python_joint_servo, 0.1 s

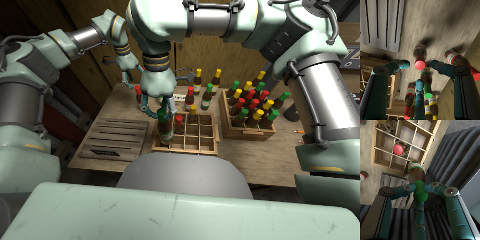R joints 105 2 -84 102 152 -110 -35, 332 83 319, -18 1 -98, -97 14 18, 20, tips 0 -18 145, 15 8 144, -16 9 145. L joints 95 37 -93 72 -123 112 43, 599 281 227, 0 0 -100, 71 71 0, 50, tips 0 33 146, 28 -17 146, -29 -17 147. Torso joints 384. Base. Camera 100 8 627, 57 4 -82, 7 -100 0
right.servo_j([1.841, 0.036, -1.458, 1.776, 2.650, -1.926, -0.605])
right.gripper.move(0.020)
right.move_thumb(0.000, -0.018, 0.145)
right.move_index(0.015, 0.008, 0.144)
right.move_middle(-0.016, 0.009, 0.145)
left.servo_j([1.667, 0.647, -1.619, 1.258, -2.144, 1.956, 0.756])
left.gripper.move(0.050)
left.move_thumb(0.000, 0.033, 0.146)
left.move_index(0.028, -0.017, 0.146)
left.move_middle(-0.029, -0.017, 0.147)
torso.move(0.384)
base.move(0.000, 0.000, 0.000)

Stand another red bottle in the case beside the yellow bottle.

right.servo_j([1.840, -0.018, -1.458, 1.709, 2.639, -1.929, -0.616])
right.gripper.move(0.005)
right.move_thumb(0.000, 0.007, 0.130)
right.move_index(-0.015, -0.008, 0.121)
right.move_middle(0.015, -0.009, 0.120)
left.servo_j([1.667, 0.646, -1.619, 1.260, -2.145, 1.957, 0.758])
left.gripper.move(0.051)
left.move_index(0.028, -0.016, 0.146)
left.move_middle(-0.030, -0.017, 0.146)
